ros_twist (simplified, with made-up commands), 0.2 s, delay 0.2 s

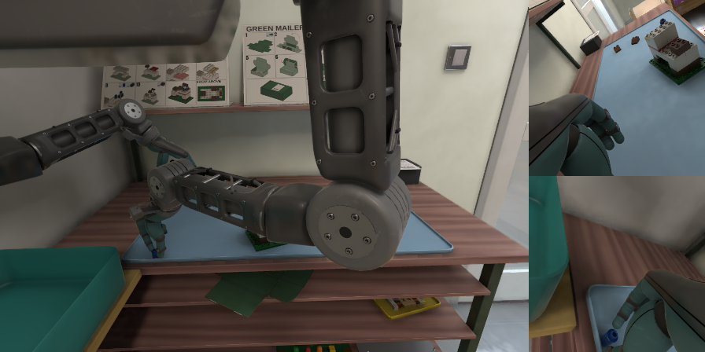R 297 66 28, 0 0 -100, 69 73 0, 13, tips 15 27 124, 15 67 125, 7 43 75, -10 40 66. L 497 48 127, 0 0 -100, -30 95 0, 43, tips 15 -18 124, 24 -76 125, 7 -76 125, -10 -40 66. Base. Camera -257 -168 399, 94 -5 -34, -7 -100 -3

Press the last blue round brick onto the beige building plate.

right_twist: {linear: {x: 0.000, y: 0.000, z: 0.000}, angular: {x: 0.00, y: 0.00, z: 0.00}}
right_gripper: {position: 0.000}
right_thumb: {thumb_x: 0.001, thumb_y: 0.017, thumb_z: -0.001}
right_index: {index_x: 0.005, index_y: -0.023, index_z: 0.001}
right_middle: {middle_x: 0.000, middle_y: 0.000, middle_z: 0.000}
right_ring: {ring_x: 0.000, ring_y: 0.000, ring_z: 0.000}
left_twist: {linear: {x: 0.000, y: 0.000, z: 0.000}, angular: {x: 0.00, y: 0.00, z: 0.00}}
left_gripper: {position: 0.043}
left_thumb: {thumb_x: 0.000, thumb_y: 0.000, thumb_z: 0.000}
left_index: {index_x: 0.000, index_y: 0.000, index_z: 0.000}
left_middle: {middle_x: 0.000, middle_y: 0.000, middle_z: 0.000}
left_ring: {ring_x: 0.000, ring_y: 0.000, ring_z: 0.000}
cmd_vel: {linear: {x: 0.000, y: 0.000}, angular: {z: 0.00}}
